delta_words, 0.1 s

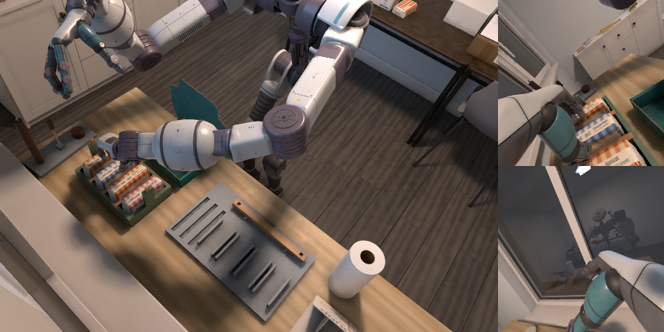R -292 641 690, 57 56 -61, -66 -13 -74, 119, tips 21 -14 152, 30 130 154, 6 130 155. L -339 1101 779, -12 99 1, 78 10 -62, 51, tips 21 -23 153, 34 -94 155, 9 -94 154. Camera 1230, 9 81 58, 99 -11 0

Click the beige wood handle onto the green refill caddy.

R right 0t500500500 L right 4 up 3 near 1 tipaway 0 close 1t500500500i500501500m500500500
